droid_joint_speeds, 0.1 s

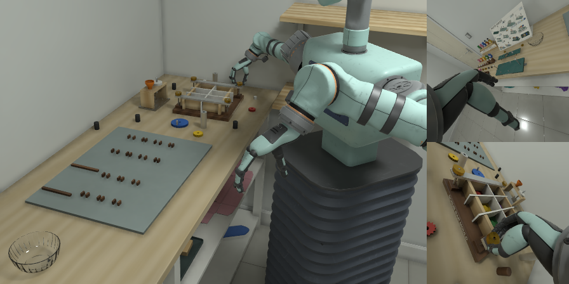R joints -43 48 70 52 121 -93 -43, -55 -763 89, -1 3 -100, 95 -30 -2, 19, tips 11 22 104, 20 55 105, 5 54 103. L joints 72 88 -44 113 108 -93 73, 483 314 362, 0 0 -100, -100 0 0, 81, tips 13 10 103, 18 -89 104, 3 -90 105. Torso joints 293. Base. Camera 876 921 828, -38 -79 -48, -91 42 2

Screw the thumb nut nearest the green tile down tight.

[-0.29, -0.53, -0.18, 1.35, -1.70, 1.34, 2.41, 0.96, 0.002, 0.015, -0.005, -0.002, -0.024, -0.005, -0.002, -0.010, -0.001, 0.02, 0.00, 0.00, -0.01, 0.01, -0.02, 0.00, 0.00, 0.000, 0.000, 0.000, 0.000, 0.000, 0.000, 0.000, 0.000, 0.000, -0.005, 0.000, 0.000, 0.00]
